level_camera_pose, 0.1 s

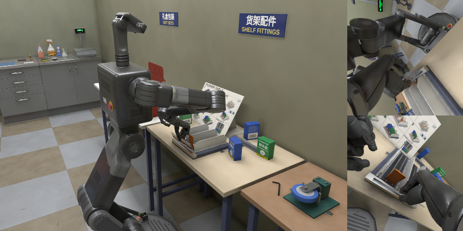R 40 701 1399, 6 100 -2, 87 -5 50, 0, tips 14 27 127, 22 42 123, 4 29 107, -10 43 57, -22 42 52. L -29 657 1517, 59 72 -37, 74 -29 61, 24, tips 14 -27 124, 24 -66 126, 6 -66 126, -10 -40 66, -22 -39 60. Base. Camera 786, -1 37 93, 100 2 0
R510675600506600498587495550000t500500500i500500500m500500500r500500500l500500500 L493664629559572463574471561024t500500500i500500500m500500500r500500500l500500500 B500500500

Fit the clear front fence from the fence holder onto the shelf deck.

R511679600507600498587495549000t503532490i499498499m501515516l501500501 L490669623556568453581467549024t500500501r500500499l501500499
